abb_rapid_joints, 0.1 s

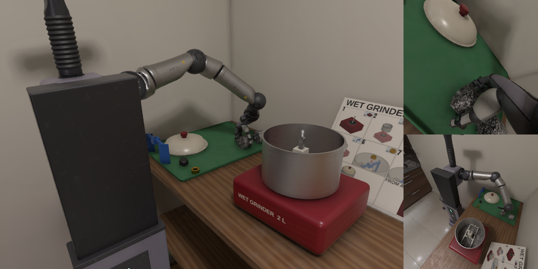R joints 153 72 -95 68 69 -68 -136, 44 -633 37, -17 0 -99, 99 -1 -17, 72, tips 12 -3 104, 18 82 106, 3 82 106, -11 82 102. Torso joints 821. Base. Camera -793 126 532, 78 -50 -38, -56 -83 -6
MoveAbsJ [152.5,71.7,-95.4,68.3,68.5,-68.1,-136.1], vmax, fine, tool0;
g_MoveTo 72.3;
Set_thumb [12.4,-3.3,104.4];
Set_index [17.8,81.6,105.6];
Set_middle [3.1,81.7,105.7];
Set_ring [-10.8,82.3,101.9];
Set_torso [821.3];
Set_base [0.0,0.0,0.0];

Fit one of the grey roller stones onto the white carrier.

g_MoveTo 50.1;
Set_thumb [12.4,9.3,104.5];
Set_index [17.8,70.6,105.7];
Set_middle [3.1,70.2,105.7];
Set_ring [-10.8,68.8,101.9];
Set_base [-0.2,0.0,0.0];
